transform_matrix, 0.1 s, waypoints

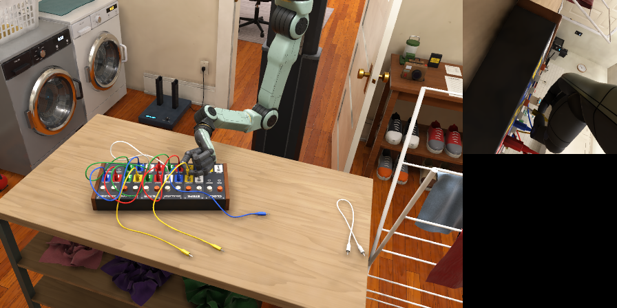R 671 -188 98, 89 -39 -24, 41 91 4, 0, tips 23 43 129, 24 67 131, 8 55 74, -14 52 67. Base. Camera 1662 220 993, -77 -20 -60, -30 95 6
matrix: -0.205 0.408 0.890 0.671 0.135 0.912 -0.387 -0.188 -0.969 0.041 -0.242 0.098; gripper: 0.000; thumb: 0.023 0.043 0.129; index: 0.024 0.067 0.131; middle: 0.008 0.055 0.074; ring: -0.014 0.052 0.067
base: 0.000 0.000 0.000

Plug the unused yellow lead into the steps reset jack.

matrix: -0.216 0.408 0.887 0.671 0.137 0.912 -0.387 -0.188 -0.967 0.038 -0.253 0.097; thumb: 0.025 0.054 0.124; index: 0.027 0.055 0.123
